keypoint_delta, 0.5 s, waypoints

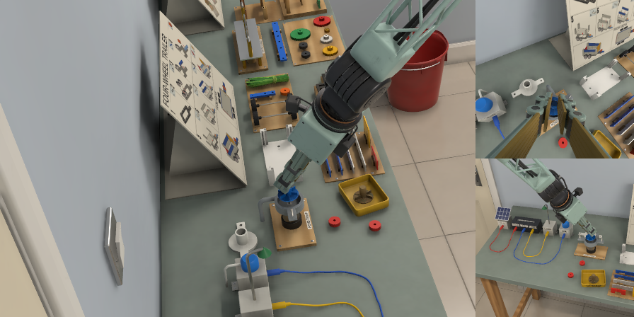R -43 1062 1241, -43 86 29, 56 0 83, 13. Camera 1196, -9 62 78, 99 14 0

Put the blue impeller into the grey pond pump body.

R500517501508500511493500489
